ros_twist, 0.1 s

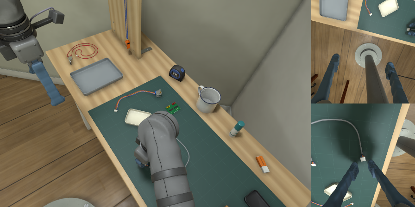R 494 -177 828, 0 14 -99, -100 -4 0, 26. L 402 105 1069, 0 0 -100, -16 -99 0, 124. Camera 304 -325 1496, 48 33 -81, 64 -76 7

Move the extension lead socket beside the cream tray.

right_twist: {linear: {x: 0.000, y: 0.000, z: -0.061}, angular: {x: 0.00, y: 0.00, z: 0.00}}
right_gripper: {position: 0.026}
left_twist: {linear: {x: 0.000, y: 0.000, z: 0.000}, angular: {x: 0.00, y: 0.00, z: 0.00}}
left_gripper: {position: 0.124}
